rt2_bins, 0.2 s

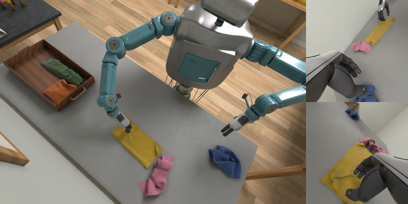R 543 -312 845, 0 0 -100, 42 91 0, 42, tips 15 18 124, 21 75 125, 4 75 125. L 438 224 1012, 0 1 -100, -81 58 1, 34, tips 15 -23 125, 21 -72 126, 4 -71 125. Base. Camera 854 -157 1792, -49 -4 -87, -29 95 12

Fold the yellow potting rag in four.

0 128 129 123 128 128 128 144 128 128 128 128 128 128 128 128 128 128 128 128 128 128 128 165 128 128 128 128 128 128 128 128 128 128 128 128
